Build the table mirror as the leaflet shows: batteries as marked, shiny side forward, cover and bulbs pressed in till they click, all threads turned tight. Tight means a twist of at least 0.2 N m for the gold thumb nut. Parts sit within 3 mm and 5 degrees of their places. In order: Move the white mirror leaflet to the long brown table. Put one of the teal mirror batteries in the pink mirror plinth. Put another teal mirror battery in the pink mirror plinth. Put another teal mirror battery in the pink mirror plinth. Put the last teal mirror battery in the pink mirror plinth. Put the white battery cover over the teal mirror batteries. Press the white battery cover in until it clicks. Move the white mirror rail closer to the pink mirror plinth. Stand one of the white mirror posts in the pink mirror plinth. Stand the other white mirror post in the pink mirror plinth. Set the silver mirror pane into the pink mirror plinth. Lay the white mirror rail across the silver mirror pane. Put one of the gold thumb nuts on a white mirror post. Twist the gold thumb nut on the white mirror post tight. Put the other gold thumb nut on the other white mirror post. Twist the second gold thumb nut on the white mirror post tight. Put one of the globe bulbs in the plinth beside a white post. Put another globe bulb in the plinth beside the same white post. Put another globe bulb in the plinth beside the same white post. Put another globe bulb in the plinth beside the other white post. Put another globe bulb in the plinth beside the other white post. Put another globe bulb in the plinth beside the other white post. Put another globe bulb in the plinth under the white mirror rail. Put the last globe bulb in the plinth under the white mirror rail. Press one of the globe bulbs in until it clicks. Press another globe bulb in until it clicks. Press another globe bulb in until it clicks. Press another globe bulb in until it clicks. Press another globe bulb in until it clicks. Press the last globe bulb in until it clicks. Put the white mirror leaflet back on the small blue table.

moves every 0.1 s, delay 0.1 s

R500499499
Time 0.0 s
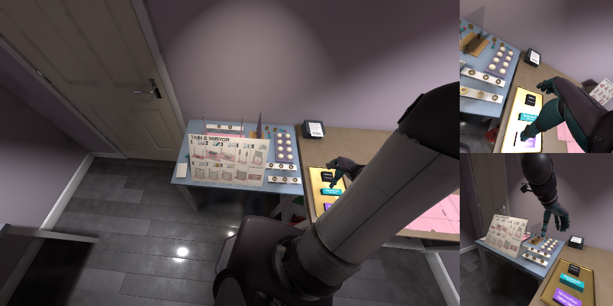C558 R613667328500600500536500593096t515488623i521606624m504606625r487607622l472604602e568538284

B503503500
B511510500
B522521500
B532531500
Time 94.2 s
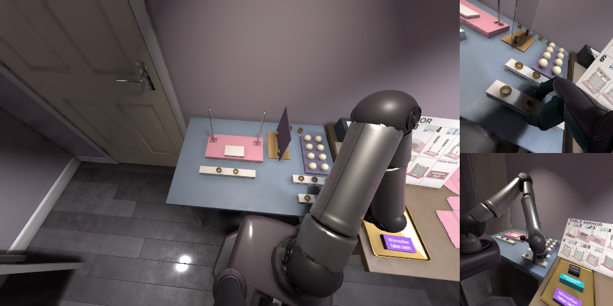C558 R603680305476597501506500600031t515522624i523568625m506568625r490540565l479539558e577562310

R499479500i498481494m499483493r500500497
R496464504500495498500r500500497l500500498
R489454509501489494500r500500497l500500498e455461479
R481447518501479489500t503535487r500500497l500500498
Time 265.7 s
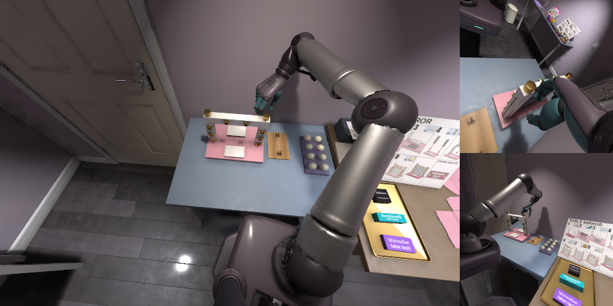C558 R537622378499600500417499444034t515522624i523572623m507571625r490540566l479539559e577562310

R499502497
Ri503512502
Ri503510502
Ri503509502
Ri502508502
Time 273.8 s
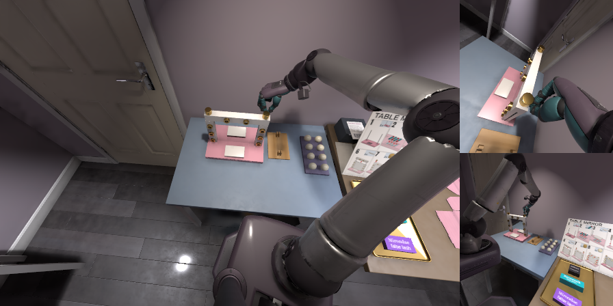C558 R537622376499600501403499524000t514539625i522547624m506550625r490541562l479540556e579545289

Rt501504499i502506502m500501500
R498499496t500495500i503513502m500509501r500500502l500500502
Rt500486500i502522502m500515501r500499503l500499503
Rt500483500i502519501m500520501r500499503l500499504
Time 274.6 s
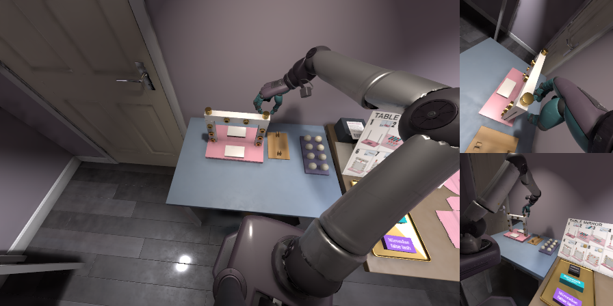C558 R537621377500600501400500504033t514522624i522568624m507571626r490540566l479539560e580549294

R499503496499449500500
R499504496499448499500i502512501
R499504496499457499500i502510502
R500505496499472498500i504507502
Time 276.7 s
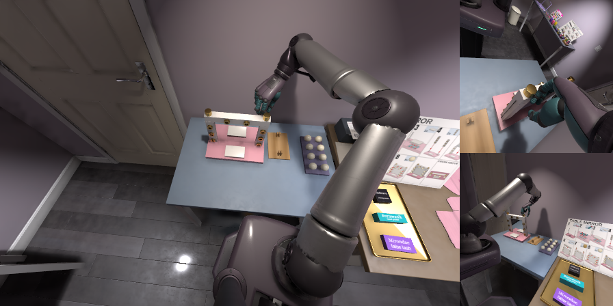C558 R537622376499600500419499441012t515531625i522556625m507561626r490540566l479539560e577562310

R503501496499508499500t500505500i501497501m500494500
R503501496500513499500t500505500i501496500m500494500
R503501497500517499500t500505500i501497500m500494500
R503500497500520499500t500505500
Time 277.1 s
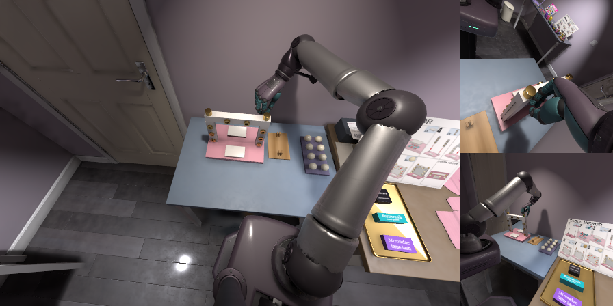C558 R537622376499600500412499452001t515537625i523551625m507553626r490540566l479539560e579559307

R503500497500521500500t500505500
R502500496500520500500t500503500i501499500m500498500
R501500496500519500500t501509497i500496499m499495498r500500499l500500499
R501500497500518499500t502517493i498493497m499492495r500500497l500500497
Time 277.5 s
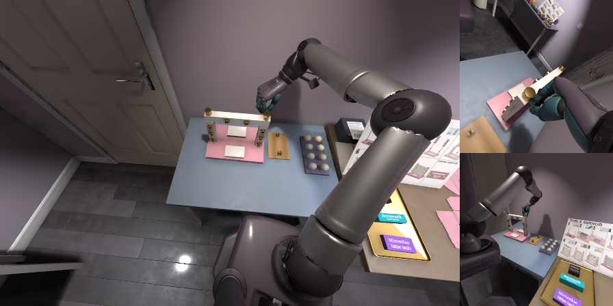C558 R537622376499600500404499473000t515540625i523549625m506550626r490540566l479539560e581555302

R501500497500516499500t501509497i499498499m500496498l501500497
R501499497500515500500t501504499i500501500m500500499r500500497
R500500496499513500500t501504499i501500500r500500497l501500498
R499500496499509500500l500500498
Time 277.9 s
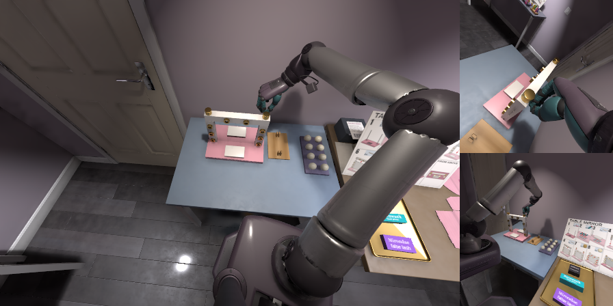C558 R537622376499600501400499491000t514540625i523548625m506550625r491540562l479539557e581552297

R499500496t501504498i501501500r499501498l500501498
hold
hold
Rt500504499
hold
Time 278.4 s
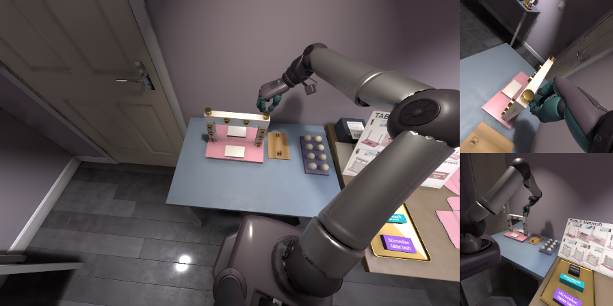C558 R537622376499600500400499495000t514540624i523548624m506550625r490541560l479540555e581551296

Rm500499500
hold
Rt500502499i501504501m500501500l500500501
R499499496t500493500i503512502m500509501r500500502l500500502
Rt500484500i502518502m500518501r500500505l501498503
Rt500482500i502520502m500517500l501498503
R498500497500491499500i502519502m500513500r500499503l500499503
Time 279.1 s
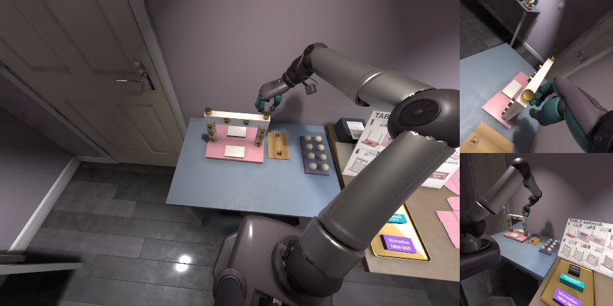C558 R537622376499600500400499495018t514527624i523556624m506565625r490541565l479539558e581551296

R498500497500476499500t501494500i501521501r500500502
R498501497500461499500i500521501r500500501
R498501497499452500500t501500500i500520501
R498502497499449499500i501516501
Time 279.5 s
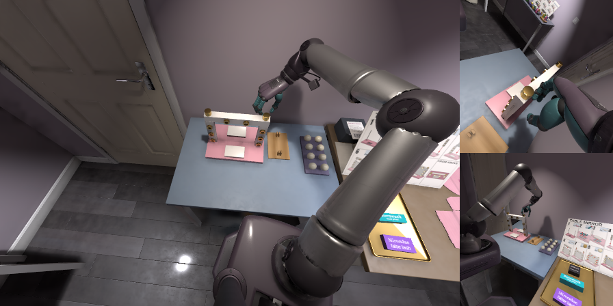C558 R537621376499600501408499461034t515521624i522570624m506571625r490540566l478539559e580557304

R499502497499448499500i501514501
R500502497499457498500
R501502497499473498500i502507501
R501502496
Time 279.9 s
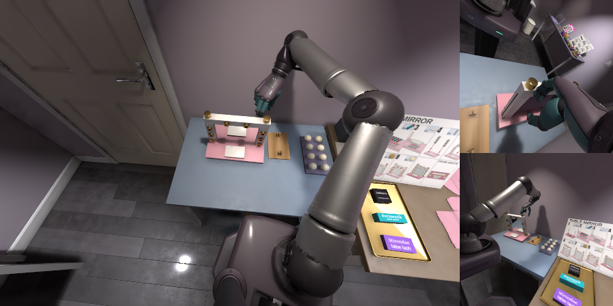C558 R537621376499600500437499423037t515522624i521578625m506571625r490540566l478539559e574566314

Ri503503502
R501502496500498499500i504502502
R501502497i504501501
Ri504502501
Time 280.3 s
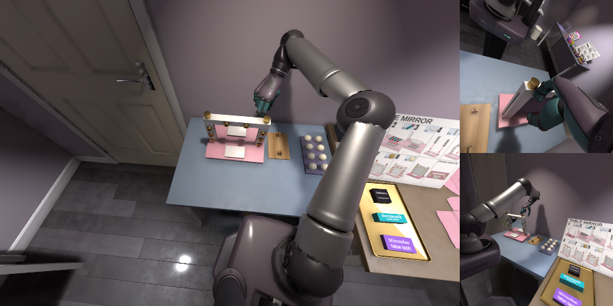C558 R537621376498600500439499420035t515522624i522574626m506571625r490540566l478539559e573566315

Ri504502500
hold
Ri504503500
Rt500504500i501496500m500495500
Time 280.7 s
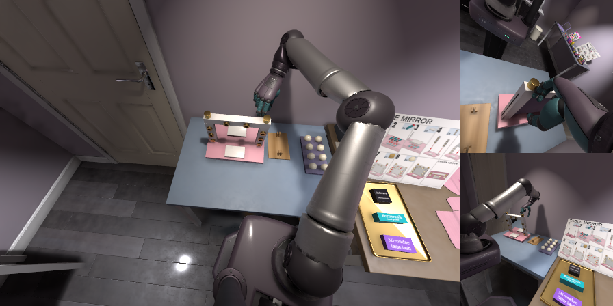C558 R537622376498600500440499420034t515522624i524571626m506571625r490540566l478539559e573566315

R502502497i500495500
Ri500494500m500495500
Rt500503500i501495500m500495500
Rt500503500i501496500m500495500
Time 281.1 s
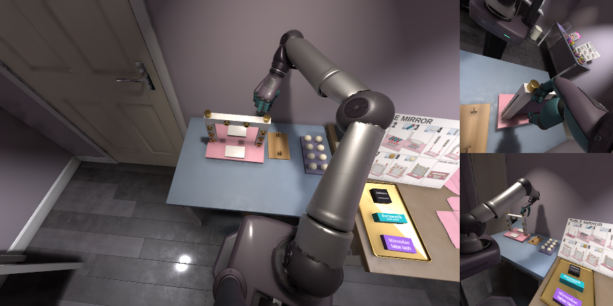C558 R537622376499600500439499420022t515526624i522562625m506565626r490540566l478539559e573566315

Rt500503500i501496500m500495499
R502502497500500499500t500504501i501497501m500495500
R502502497500504499500t500504500i501498501m500495500
R502501497500509499500t500505500i501498501m500496500
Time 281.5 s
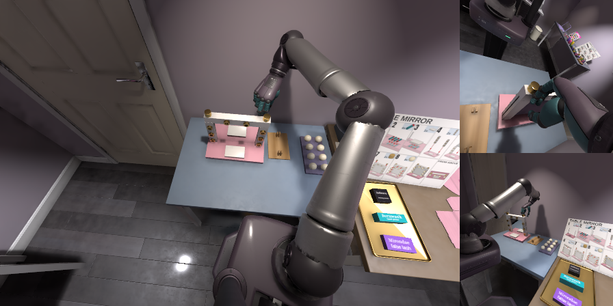C558 R537622376499600499439499421011t515530625i522553625m506559625r490540566l478539559e573566315

R502501497501514499500t500506500i501497501m500495500
R501500496501518499500t500505500m500495500
R501500497500520499500t500505500m500495500
R501499497500521499500t500506500m500496500
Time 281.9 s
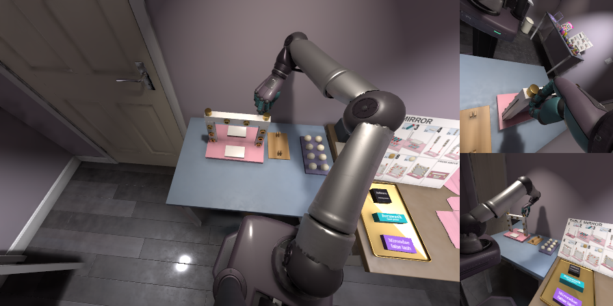C558 R537622376499600500425499433000t515536625i523547625m506553625r490540566l478539559e576563312

R500500497500520499500t500506500
R500499497500519500500t500506500
R499500497500518500500t500506498i501501500m500498499r500500499
R499500497500516500500r500500498l501501498
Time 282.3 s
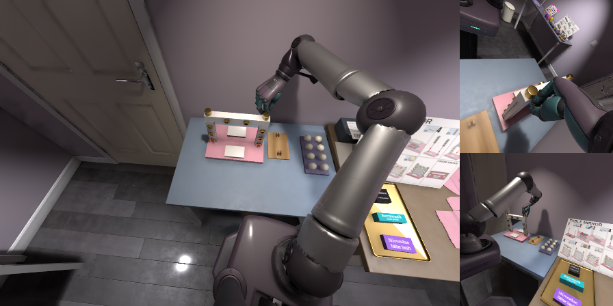C558 R537622376499600500413499451000t515539625i523548625m506550625r490540566l478539559e579560307

R499500497500515499500
R500500497500512499500t501506498i500501500r500500497
R499500497500508499500l500500498
Rr500500497l500500498
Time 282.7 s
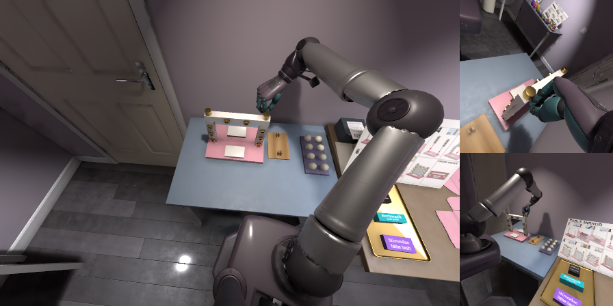C558 R537622376499600500407499464000t514539625i523547624m506550625r490540563l479540557e580557304

Rr500501498
Rl500501499
R500500496r500501499
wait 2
R500500499
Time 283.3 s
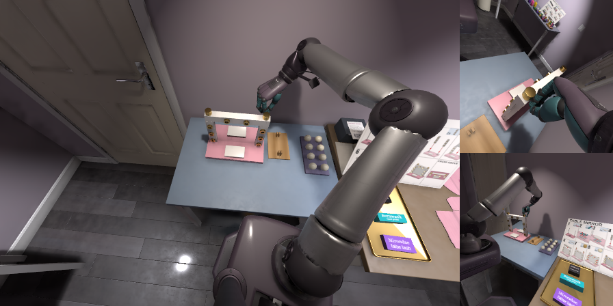C558 R537622376499600500406499466000t514539625i523547624m506550625r490541561l478540555e580557304

R500500501
R500500503
R500500504
R501500504
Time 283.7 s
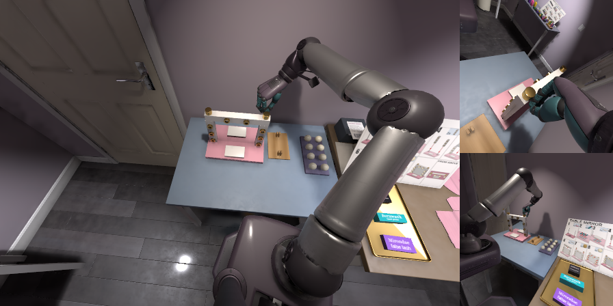C558 R537622377499600500406499466000t515540624i523548624m506550625r490541561l478540555e580558305

R501500504
R501499504
R501499504
R501499504
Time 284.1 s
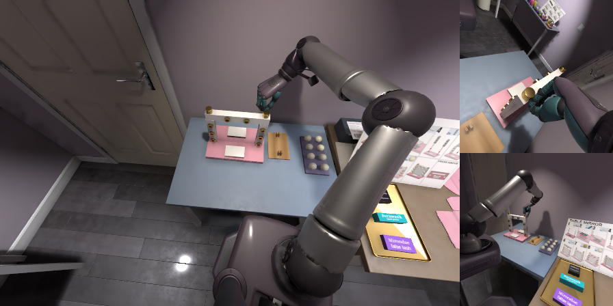C558 R537622380499600500406499466000t515540624i523548625m506550625r490541561l478540555e579560307

R501499504
R501499504
R501499504
R501499504
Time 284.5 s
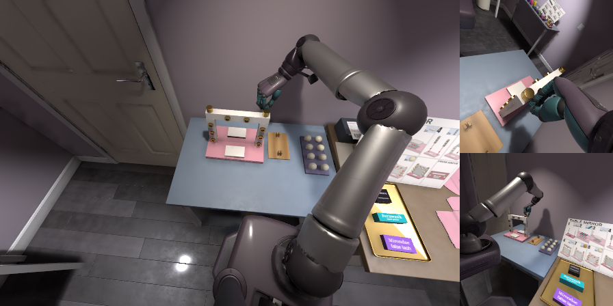C558 R538622382499600500406499466000t515540624i523549625m506550625r490541561l478540555e579561309

R501499504
R501499504
R501499504
R501498504
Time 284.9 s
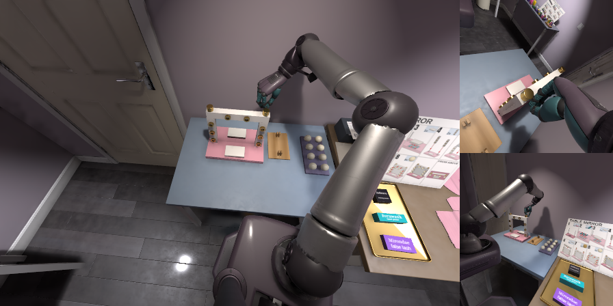C558 R538622384499600500406499466000t515540624i523549625m506550625r490541561l478540555e578563311

R501497504
R501493504
R501489503
R501484501m500498499
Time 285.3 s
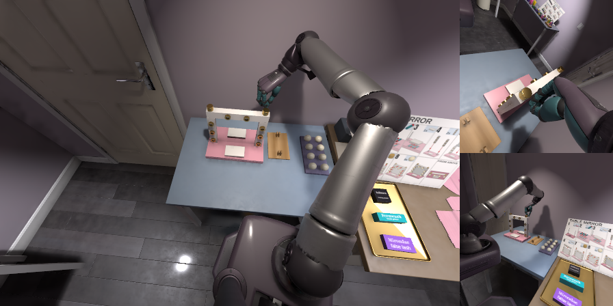C558 R538621386500600500406499465000t515540624i523550625m506550625r490541561l478540555e576565313

R500482499
R500485499
hold
hold
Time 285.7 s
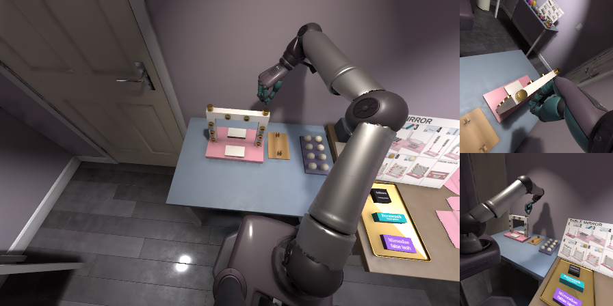C558 R538616386500600500406500465000t515540624i523550625m506550625r490541561l478540555e575564313

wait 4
R500499498
hold
hold
hold
R500499496501508500500t501502499i500501500m500501500
R500498493501515500500t500493501i501510502m500510501r500500502l500500501
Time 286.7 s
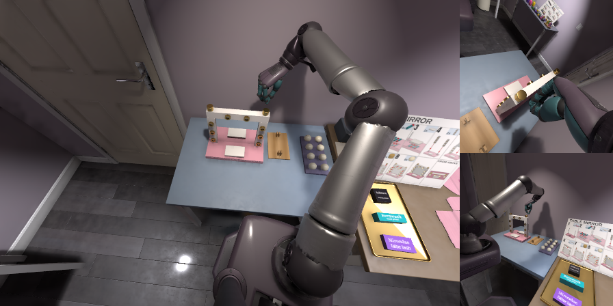C558 R538616386500600500406500467000t515540624i524550625m506550625r490541561l478540555e576563312

R501497491500521500500t500483500i501518501m501518500r500498503l501498503
R501497490500523500500t500481500i500518500m500520500r500498504l501499504
R500498491500524500500i499514500m500515500r500499503l501499503
R500498491500524500500t500493500i499509499
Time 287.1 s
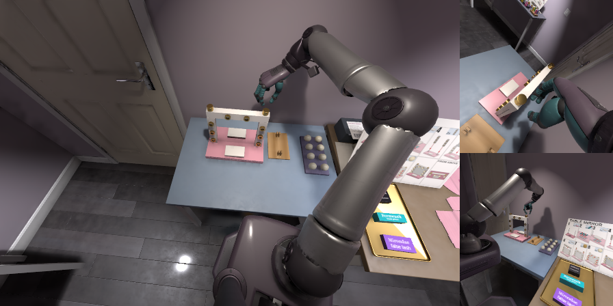C558 R538615384500600500400500491032t515523624i524569626m507571625r490540565l479539559e579555303

R500498491500524500500r500501501l500500501
R501498491501524500500
R500498491501524500500
R500498491501524500500
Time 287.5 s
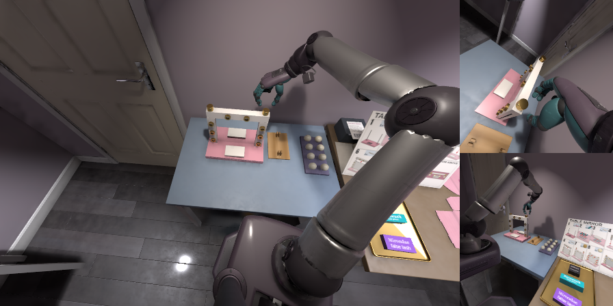C558 R538615381500600500402500519038t515520625i523574625m507573625r490540566l479539560e578548294

R500498491500523500500
R500497491500523500500
R500497491500524500500
R500498491501523500500
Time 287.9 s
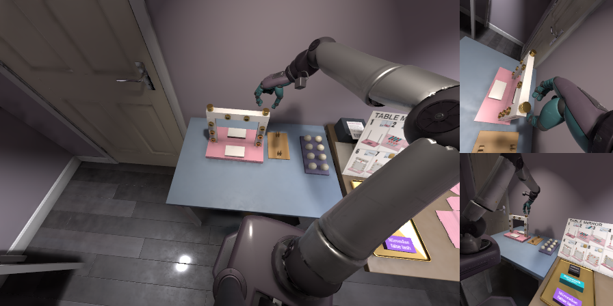C558 R538614379500600500410501545038t515520625i523574625m507574625r490540566l479539560e575541285

R499501491501521500500
R500505493501518500500
R501510495500512500500
R501513497
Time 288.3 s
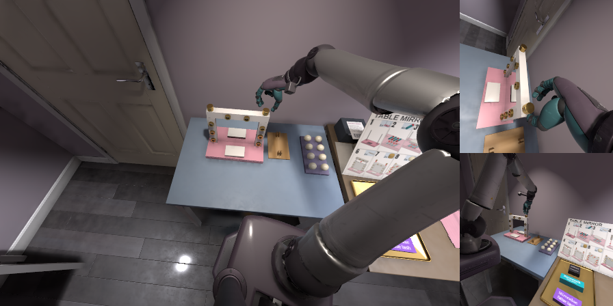C558 R537616377500600500422500563038t515520625i523574625m507574625r490540566l479539560e571537279

R500515498
R500515498
R500510498
R500505498
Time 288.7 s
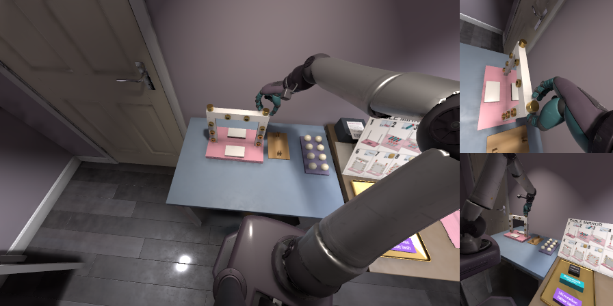C558 R537621377500600500423500564038t515520625i523574625m507574625r490540566l479539560e572537280

hold
hold
hold
R500500500500521500500t500507500i500496500m500495500
R500501500500542500500
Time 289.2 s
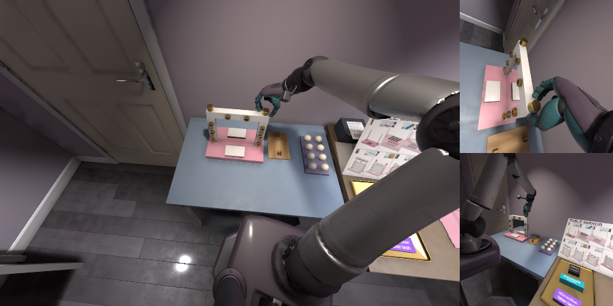C558 R537621377500600500424500565038t515520625i523574625m507573625r490540566l479539560e571537280

R500500499500553500500m500495500
R500498499501551500500t500505500i500496500m500495500
R501498499501547500500t500505500i500496500m500495500
R501498500501545500500m500495500
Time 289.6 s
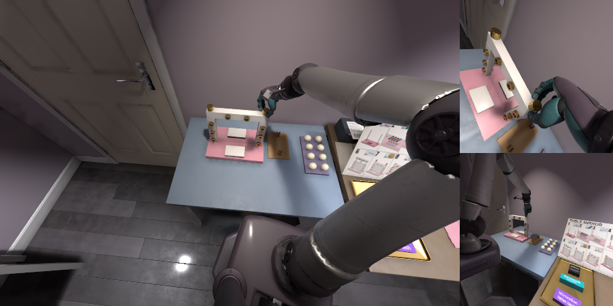C558 R537622377500600499469501595025t515528625i523568625m507567626r490540566l479539560e556531273

R500498499501544500500t500499500i500496501m500499500
R500497499501543499500i500496500
R500497499502539499500t501495499i500504500m499505499
R501498499501516499500t501495499i500507499m499506498
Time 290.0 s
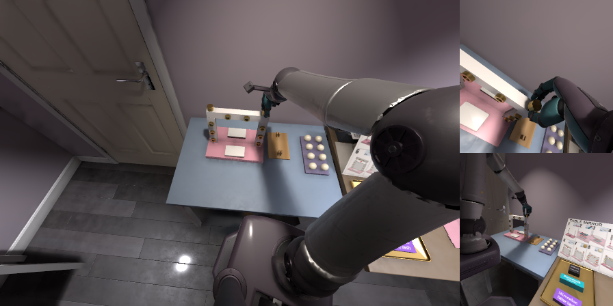C558 R537622377499600499517501598023t515527625i524565626m507567626r490540566l479539560e544530271

R502498499501490499500i500507500
R502499499500469499500t500498500i500503500m500502500
R502499499500461500500
R501499499501458500500i500499500m500499501
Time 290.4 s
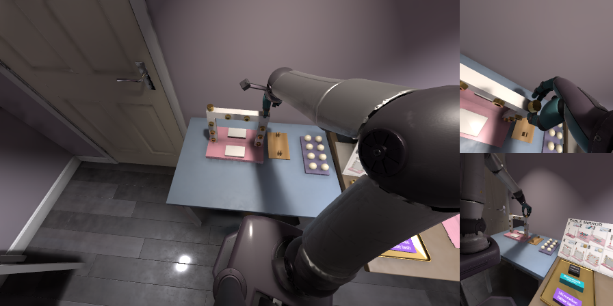C558 R537622377500600499508501600034t515522624i523572625m506572625r490540566l479539560e548530271

R501498500501457500500
R501498500501454501500
R500498500501447501500
R500498500501440502500
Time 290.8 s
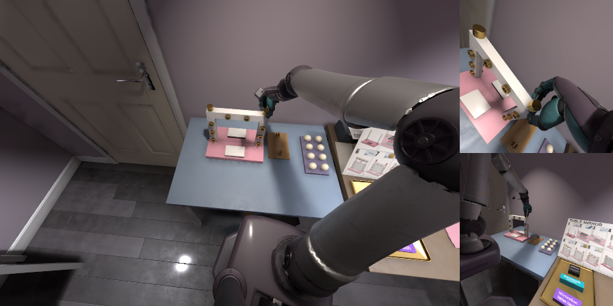C558 R537622377501600499460502592033t515522624i523571625m506571625r490540566l479539560e561533275

R500497499501433502500
R501497499500429502500
R502498499500427502500
R502499499500427501500t500504500i500495500m500495500
